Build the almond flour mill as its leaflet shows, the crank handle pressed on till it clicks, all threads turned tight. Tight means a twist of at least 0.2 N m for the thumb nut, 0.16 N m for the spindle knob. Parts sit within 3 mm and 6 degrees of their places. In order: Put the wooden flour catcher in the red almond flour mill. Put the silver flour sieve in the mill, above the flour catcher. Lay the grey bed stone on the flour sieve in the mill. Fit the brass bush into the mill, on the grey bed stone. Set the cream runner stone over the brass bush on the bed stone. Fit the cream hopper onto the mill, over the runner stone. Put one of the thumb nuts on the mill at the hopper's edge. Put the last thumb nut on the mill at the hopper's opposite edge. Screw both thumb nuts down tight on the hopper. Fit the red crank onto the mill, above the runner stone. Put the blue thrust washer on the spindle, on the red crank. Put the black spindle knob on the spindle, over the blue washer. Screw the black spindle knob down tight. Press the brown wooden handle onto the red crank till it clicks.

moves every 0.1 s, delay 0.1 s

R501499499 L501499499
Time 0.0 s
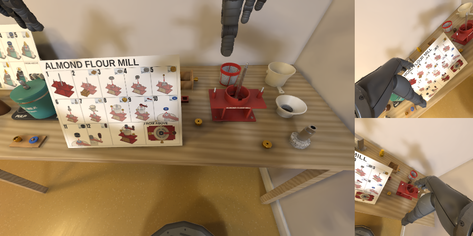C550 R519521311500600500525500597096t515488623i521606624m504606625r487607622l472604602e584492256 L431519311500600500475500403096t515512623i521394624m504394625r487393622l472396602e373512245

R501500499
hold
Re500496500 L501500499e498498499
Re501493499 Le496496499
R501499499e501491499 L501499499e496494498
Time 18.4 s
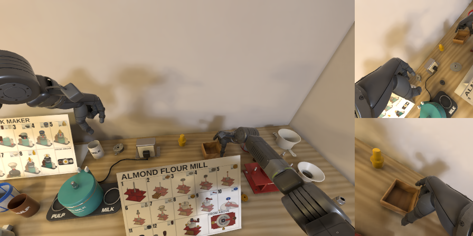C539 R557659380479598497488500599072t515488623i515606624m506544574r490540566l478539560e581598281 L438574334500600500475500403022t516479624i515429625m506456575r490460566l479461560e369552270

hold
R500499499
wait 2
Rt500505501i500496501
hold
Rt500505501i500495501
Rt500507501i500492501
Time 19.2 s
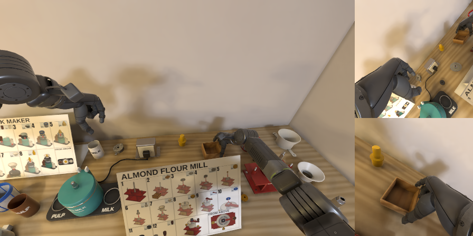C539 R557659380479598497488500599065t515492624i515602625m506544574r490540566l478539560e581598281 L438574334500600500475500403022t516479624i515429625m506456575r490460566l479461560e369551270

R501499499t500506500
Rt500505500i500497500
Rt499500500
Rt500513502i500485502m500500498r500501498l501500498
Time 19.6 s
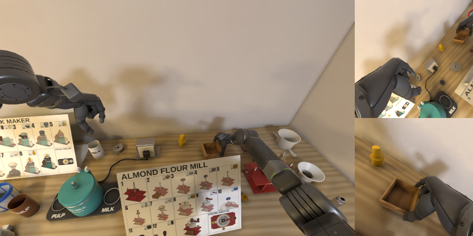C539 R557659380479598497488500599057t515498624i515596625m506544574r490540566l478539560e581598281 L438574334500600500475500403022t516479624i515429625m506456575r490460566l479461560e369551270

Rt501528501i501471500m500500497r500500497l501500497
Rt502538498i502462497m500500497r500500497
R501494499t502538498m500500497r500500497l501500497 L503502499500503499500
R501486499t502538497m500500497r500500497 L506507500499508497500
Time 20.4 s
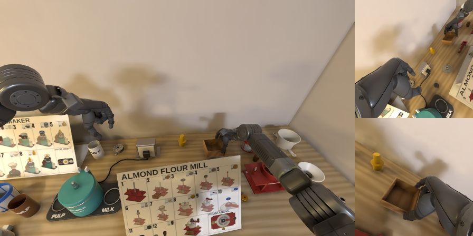C539 R558650379479598498488500599054t515500625i515593626m506544567r491540560l479539554e586596280 L443583335508600496459499409022t516479624i515429625m506456575r490460566l479461560e370560271

R528442475500502501500e543489480 L524536505498504494500e508531511
R531440472500502501500m500500497l500501498 L524534506498502495500
R531438472499502501500m500501498r499501499 L523536506498502495500
R530437471499502502500 L522536507498502495500
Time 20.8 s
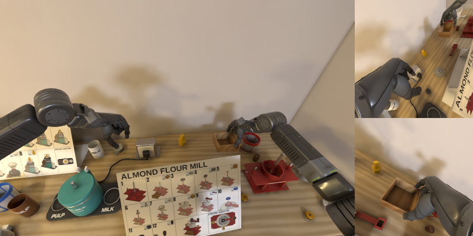C539 R569627370479598499490499600054t515500625i515593626m506544564r491541557l479540552e602592273 L452598338516598491454499411022t516479624i515428625m506456575r490460566l479461560e372571275

R528442466499502502500 L522537506498502495500
R527448456500502501500t501537497r500501499l500501499 L522536506498502495500
R523460445500502501500 L523536505498502495500
R517475435499502502500e536491449 L522536506498502495500
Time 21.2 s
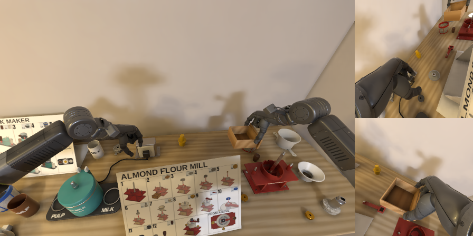C539 R579605355478597500494499600054t515500625i515593626m506545563r490542556l478541551e615586263 L461613340523596487451499413022t516479624i515428625m506456575r490460566l479461560e378585278

R511488429499502502500 L522536506498502495500
R508495426 L522536506498502495500
R505498428499501501500 L522535507498503496500
R505499431499502501500 L522535509498504496500
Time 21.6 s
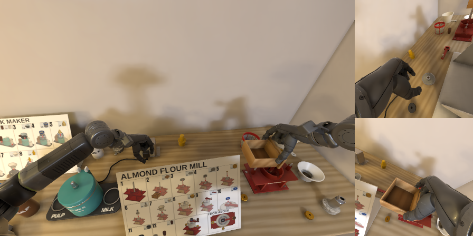C539 R583601327476597500496499600054t515500625i515593626m506545563r490542556l478541551e628582240 L471628343529594482448500415022t516479624i515428625m506456575r490460566l479461560e385597280

R503499442 L523535511498506496500
R502499459499501501500 L523535511498506496500
R501499478 L522534512498506497500
R501500492 L519533511498506497500
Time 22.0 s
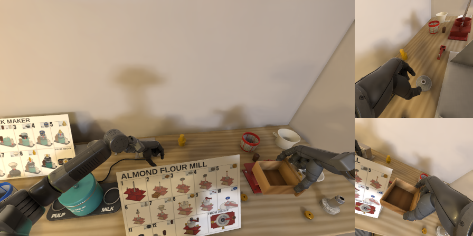C539 R584601307475597500499499600054t515500625i515593626m506545563r490542556l478541551e635572217 L480642347532592477441500419022t516479624i515428625m506456575r490460566l479461560e395606283

R500500499 L514528508499504498500
L506523504
L501515501
hold
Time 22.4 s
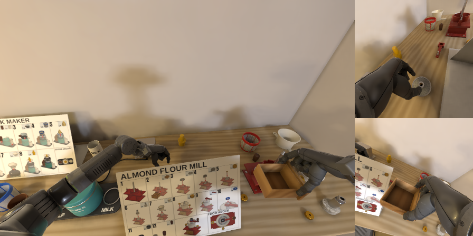C539 R584601305475597500499500600054t515500625i515593626m506545563r490542556l478541551e635569213 L485653350533591473437500422022t516479624i515428625m506456575r490460566l479461560e403611285

hold
hold
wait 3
L498500500
R499499500
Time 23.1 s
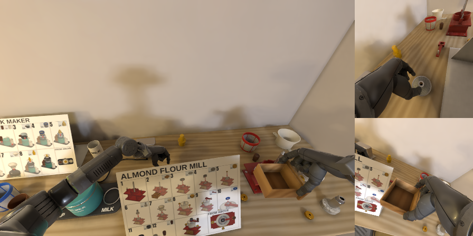C539 R584601305475597500499500600054t515500625i515593626m506545563r490542556l478541551e635569214 L485654350533591474438500422022t516479624i515428625m506456575r490460566l479461560e403612285

hold
hold
hold
L503507498
L507515495
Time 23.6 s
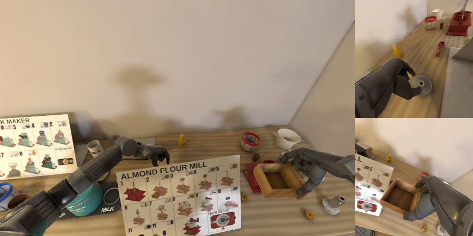C539 R584601305475597500499500600054t515500625i515593626m506545563r490542556l478541551e635569214 L485655350533591474438500422022t516479624i515428625m506456575r490460566l479461560e403612285

L508522494
L506521495500501499500
L504519497
L501516499
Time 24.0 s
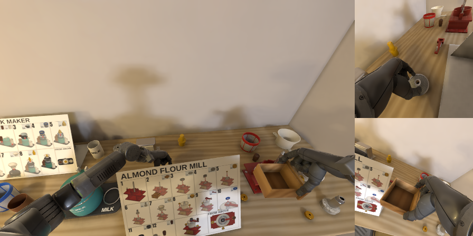C539 R584601305475597500499500600054t515500625i515593626m506545563r490542556l478541551e635569214 L488663348533591473437500422022t516479624i515428625m506456575r490460566l479461560e406615283

L500509500
L499503500
hold
hold
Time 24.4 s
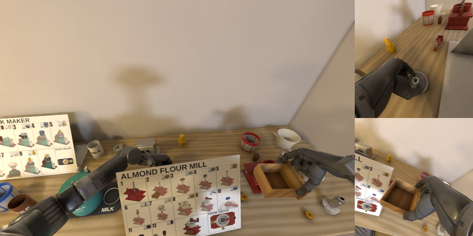C539 R584601305475597500499500600054t515500625i515593626m506545563r490542556l478541551e635569214 L488667348533590473437500423022t516479624i515428625m506456575r490460566l479461560e407616282

Lt500494500i500504500
hold
Li500504500
Lt500496500i500505500
Lt500496500
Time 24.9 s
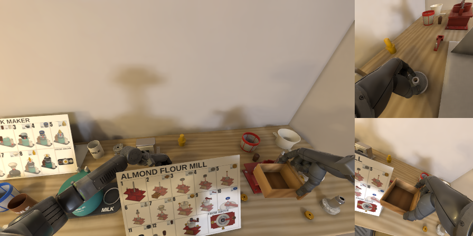C539 R584601305475597500499500600054t515500625i515593626m506545563r490542556l478541551e635569214 L488666348533591473437500422014t516473624i515432625m506456574r490460566l479461560e407616282

Lt499496500i500505500
Lt499496500i500505500
Lt500496500i500503500
Lt500497499i500503499m500500499
Lt501493498i501507498m500500497r500499498l500500498
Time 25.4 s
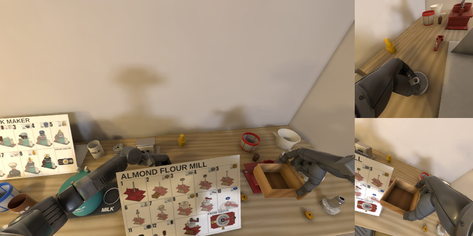C539 R584601305475597500499500600054t515500625i515593626m506545563r490542556l478541551e635569214 L488666348533591473437500422008t515469625i515437626m506456575r490460566l479461560e407616282

Lt501489496i502512496r500500497
Lm500500497r500500497l500500497
Lt501488497i502512497m500500497r500500497
Lm500500497r500500497l501500498
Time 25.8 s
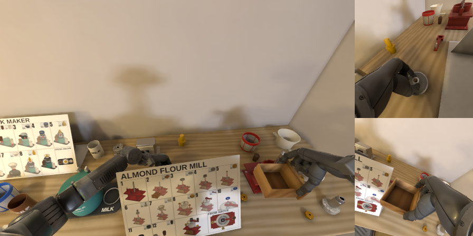C539 R584601305475597500499500600054t515500625i515593626m506545563r490542556l478541551e635569214 L488666348533591473437500422006t515469624i516438625m506456572r490460564l479460558e407616282

Lm500500497r500500497l501499498
hold
Lm500500497r500500497l500500498
hold
Lm500500497r500499497l500500498
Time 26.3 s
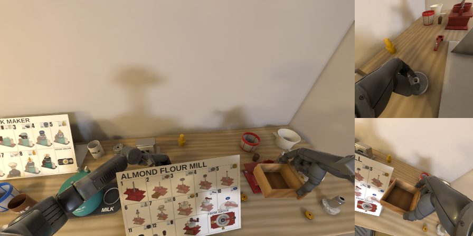C539 R584601305475597500499500600054t515500625i515593626m506545563r490542556l478541551e635569214 L488666348533591473437500422006t515468624i516438626m506456567r491460559l479460554e407616282

hold
Lm500499498l500499498
hold
Lm500499498r499499499l500499499
R499498500500501500500 L500498500
R498493500500506500500 L500492500
R495486498500513499500 L500483500r500498499
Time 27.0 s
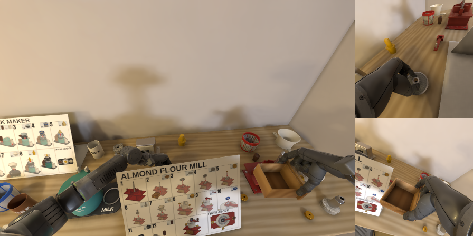C539 R584601305475597500499500600054t515500625i515593626m506545563r490542556l478541551e635569214 L488666348533590473437500422007t515468624i516438626m506455562r490458556l478459551e407616282

R489476496498523497500 L499473499500499500500
R484468494497533495500 L498465497500499501500
R479467493497539495500 L496454493501498502500
R475471493497541495500e480503588 L496446490502497503500
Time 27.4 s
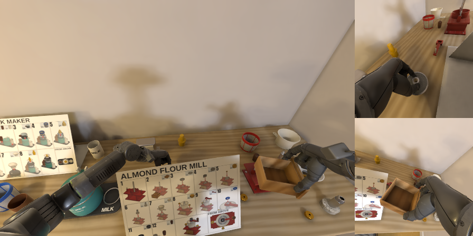C539 R580591304480598506535502594054t515500625i515593626m506545563r490542556l478541551e633575231 L487655347532591474438500422007t515468624i516438626m506455562r490457555l478458551e402612284

R475481493498533496500e484473571 L496452490502497503500
R478490494498524496500e490447548 L497462492501498502500
R483496493497519497500e494437530 L498470492500498501500
R484497493497518498500e490437527 L499470492501498501500
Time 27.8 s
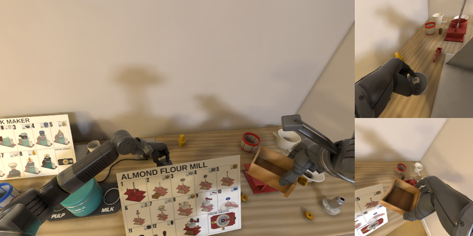C539 R572585302487599510568501573054t515500625i515593626m506545563r490542556l478541551e629565250 L486639343530593477441500420007t515468624i516438626m506455562r490457555l478458551e399608284

R482497493497520499500e482439528 L498467492501498502500
R473498491497526499500e465433538 L496455490501497503500
R467498489496532498500e450433544 L496441487502496503500
R471497490497529497500e451449536 L495434486502496504500
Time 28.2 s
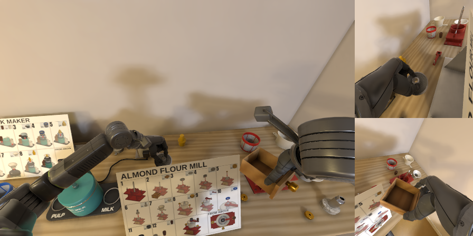C539 R564585299492599509586502550054t515500625i515593626m506545563r490542556l478541551e621540263 L485624340529594480444499417007t515468624i516438626m506455562r490457555l478458551e396604287

R480498493497521499500e465467520 L495432485502496504500
R491499496498510500500 L496434485502496504500
L498440485502497504500
R502499498500500501500 L499454488502498503500
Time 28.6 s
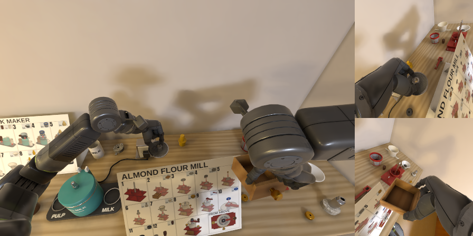C539 R556585296498600507598501522054t515500625i515593626m506545563r490542556l478541551e607524273 L483598335525596485449500414007t515468624i516438626m506455562r490457555l478458551e397594296

L499470492501498502500t502489497i501512496
L499486496
L500494498
hold
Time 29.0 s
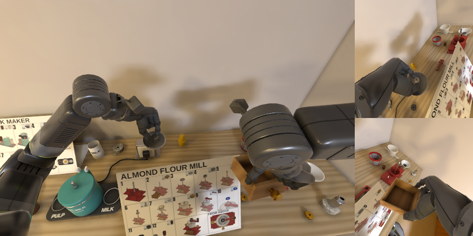C539 R555585296497600507598501522054t515500625i515593626m506545563r490542556l478541551e606524273 L482585332522597488452500413007t516469624i515438626m507455562r490457555l478458551e399587303

hold
hold
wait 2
R501499499 L502499499
hold
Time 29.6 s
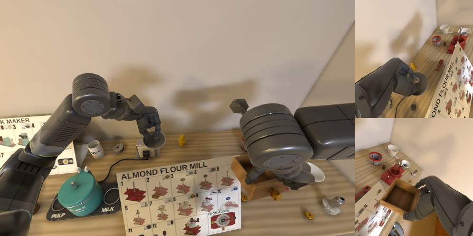C539 R555585296497600507598502522054t515500625i515593626m506545563r490542556l478541551e607524273 L482585332522597487451500413007t516469625i515438626m507455562r490457555l478458551e399587303

hold
hold
R501499498 B500497500
B499490500
B498479501
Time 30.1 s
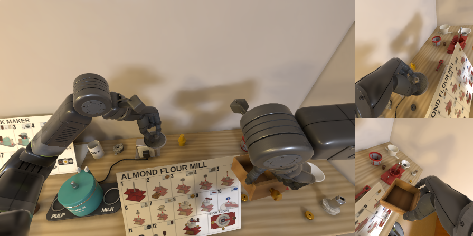C539 R556584296497600506598501522054t515500625i515593626m506545563r490542556l478541551e608524272 L483585332523597487451500413007t516469625i515438626m507455562r490457555l478458551e401587303

B496467501
Lt500488496 B495456502
B494448502
B494441502
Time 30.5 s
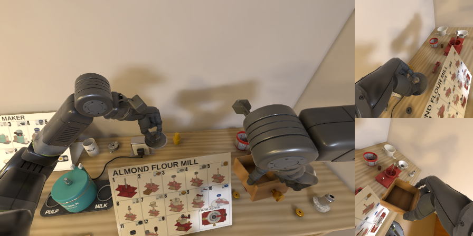C539 R557584295497600506598501522054t515500625i515593626m506545563r490542556l478541551e610525271 L484585331523597487451500413007t516469624i515438626m507455562r490457555l478458551e402587304

B494436502
B494434502
R500499500 B493435502
B493437502
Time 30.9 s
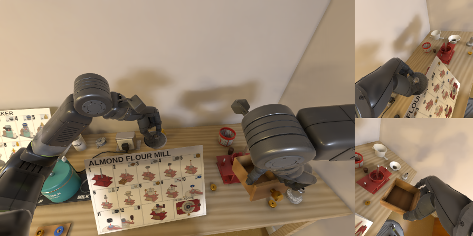C539 R556585296497600507598502522054t515500625i515593626m506545563r490542556l478541551e610524272 L483585332522597487451500413007t516469624i515438626m507455562r490457555l478458551e403587302

B494441502
B495447502
B495455501
B496463501
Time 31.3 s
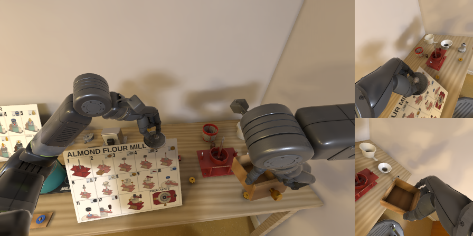C539 R555585296497600507598502522054t515500625i515593626m506545563r490542556l478541551e606524274 L482584332522597487451500413007t516469624i515438626m507455562r490457555l478458551e398587304

B497474501
B499486501
hold
Lt500489497
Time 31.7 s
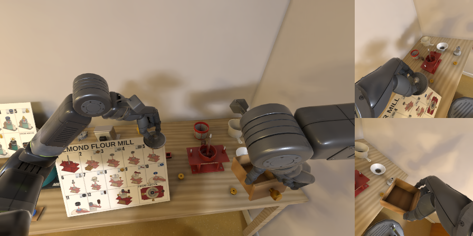C539 R555585296497600507598502522054t515500625i515593626m506545563r490542556l478541551e605524274 L482584332522597487451500413007t516469624i515438626m507455562r490457555l478458551e398587304

hold
hold
hold
hold
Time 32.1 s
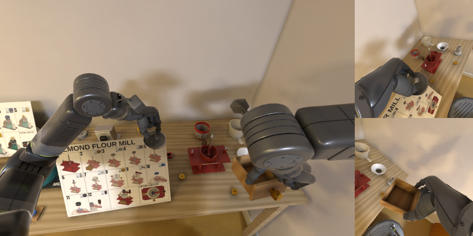C539 R556584296497600507598501522054t515500625i515593626m506545563r490542556l478541551e607524273 L483585332522597487451500413007t515469624i515439626m507455562r490457555l478458551e400587303

hold
hold
hold
R499505503e497497501
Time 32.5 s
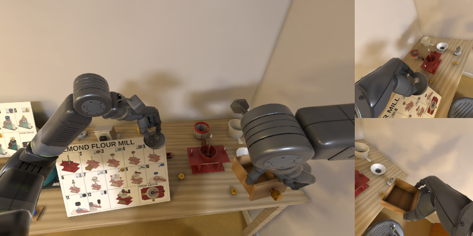C539 R556585296497600507598502522054t515500625i515593626m506545563r490542556l478541551e607524273 L482585332522597487451500413007t515469624i515439626m507455562r490457555l478458551e400587304

R497514507e492492503
R495528515e485490508
R492541522e477492515
R491550527e474508523
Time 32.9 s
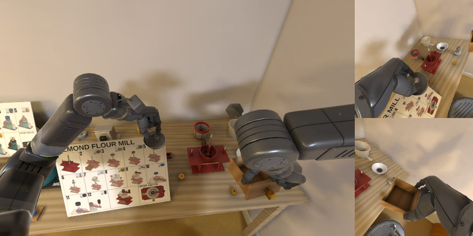C539 R554590299497600506598502522054t515500625i515593626m506545563r490542556l478541551e604522275 L482585332522597487451500413007t515469624i515439626m507455562r490457555l478458551e400587304

R490554530e475526528
R490557531e478536528
R490557531e482544525
R489557530
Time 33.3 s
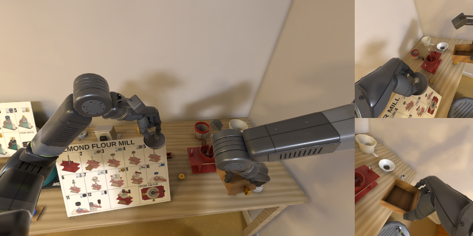C539 R551612311497600506598501522054t515500625i515593626m506545563r490542556l478541551e594530285 L482585332522597487451500413007t515469624i515439626m507455562r490457555l478458551e400587304

R489556530e482552518 Le501500500
R490553529501501500500e488558512
R491550525e489558507
R494542517e491544503
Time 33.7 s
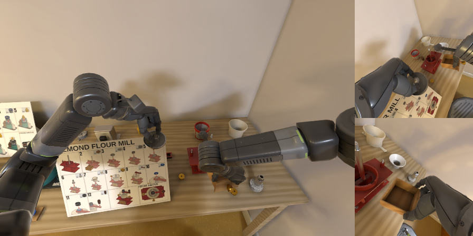C539 R546635324497600506598501521054t515500625i515593626m506545563r490542556l478541551e587550292 L482585332522597487451500413007t515469624i515439626m507455562r490457555l478458551e400588304

R497531509e493533500
R499523502e499529497
R500517500e502526495
R501510499e503517496
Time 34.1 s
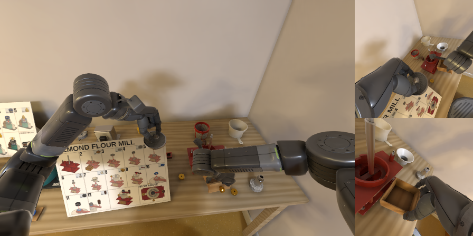C539 R544650329497600506598501521054t515500625i515593626m506545563r490542556l478541551e584566293 L483585331522597487451500413007t515469624i515439626m507455562r490457555l478458551e400588303

R501503499
hold
hold
hold
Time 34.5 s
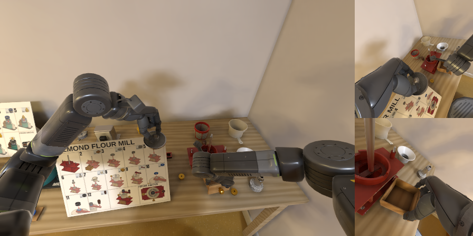C539 R545652329497600507598501521054t515500625i515593626m506545563r490542556l478541551e585570292 L482585332522597487451500413007t515469624i515439626m507455562r490457555l478458551e400588303

hold
R501499502
R500500505499500500500
R500500506
R500500505
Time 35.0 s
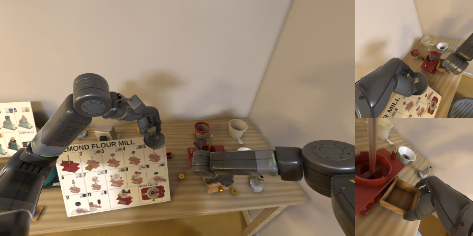C539 R544653330497600506598501521054t515500625i515593626m506545563r490542556l478541551e584570292 L482585332522597487451500413007t515469624i515439626m507455562r490457555l478458551e400588304

R502500505
R503500504
R503500503
R503500503
